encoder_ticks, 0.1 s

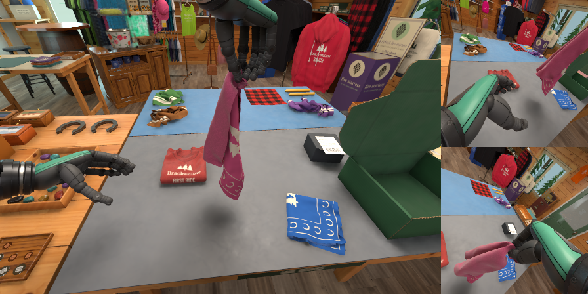R joints 146 17 -110 92 93 -107 110, 494 -84 415, 11 -14 -98, 63 -76 18, 0, tips 14 38 125, 18 51 126, 3 47 125, -13 47 122, -28 49 109. L joints 83 90 -89 121 136 -30 6, 435 186 203, -15 -81 -57, -98 18 0, 80, tips 15 1 124, 21 -95 126, 4 -94 125, -12 -95 121, -28 -96 107. Torso joints 252. Base. Head -6 31. Camera 141 -9 517, 78 -8 -62, -10 -100 1
3707,2237,795,3090,3103,833,3296,0,14,38,125,18,51,126,3,47,125,-13,47,122,-28,49,109,2996,3072,1038,3424,3598,1709,2116,80,15,1,124,21,-95,126,4,-94,125,-12,-95,121,-28,-96,107,252,0,0,2048,1983,2405

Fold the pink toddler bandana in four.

3716,2212,770,3062,3131,824,3320,0,17,61,116,19,36,120,4,43,123,-13,48,122,-28,49,109,2995,3071,1037,3423,3598,1710,2115,80,15,1,124,21,-95,126,4,-94,125,-12,-95,122,-28,-96,107,253,0,0,2048,1982,2406
